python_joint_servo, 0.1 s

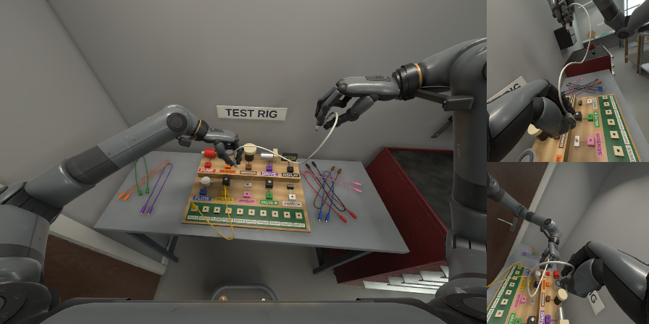R joints 23 53 18 124 109 -88 -12, 465 -202 409, 4 40 -92, 40 83 38, 3, tips 17 38 123, 24 57 124, 6 57 125, -14 43 57. L joints 44 57 -40 116 101 -58 -9, 495 30 232, -23 -29 -93, -38 91 -19, 4, tips 16 -35 123, 24 -56 125, 6 -54 124, -14 -43 56. Torso joints 749. Base. Head 0 49. Camera 128 0 642, 66 0 -75, 0 -100 0
right.servo_j([0.401, 0.927, 0.321, 2.171, 1.897, -1.531, -0.206])
right.gripper.move(0.003)
right.move_thumb(0.017, 0.038, 0.123)
right.move_index(0.024, 0.057, 0.124)
right.move_middle(0.006, 0.057, 0.125)
right.move_ring(-0.014, 0.043, 0.057)
left.servo_j([0.772, 1.003, -0.695, 2.032, 1.757, -1.014, -0.165])
left.gripper.move(0.004)
left.move_thumb(0.016, -0.035, 0.123)
left.move_index(0.024, -0.056, 0.125)
left.move_middle(0.006, -0.054, 0.124)
left.move_ring(-0.014, -0.043, 0.056)
torso.move(0.749)
base.move(0.000, 0.000, 0.000)
head.move(0.000, 0.849)

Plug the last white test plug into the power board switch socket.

right.servo_j([0.313, 0.921, 0.276, 2.172, 1.848, -1.535, -0.230])
right.gripper.move(0.000)
right.move_thumb(0.020, 0.059, 0.115)
right.move_index(0.023, 0.047, 0.120)
right.move_middle(0.006, 0.045, 0.119)
right.move_ring(-0.013, 0.042, 0.056)
left.servo_j([0.756, 1.050, -0.744, 2.100, 1.665, -0.943, -0.104])
left.gripper.move(0.000)
left.move_thumb(0.018, -0.051, 0.118)
left.move_index(0.023, -0.046, 0.121)
left.move_middle(0.006, -0.048, 0.121)
left.move_ring(-0.013, -0.043, 0.056)
torso.move(0.748)
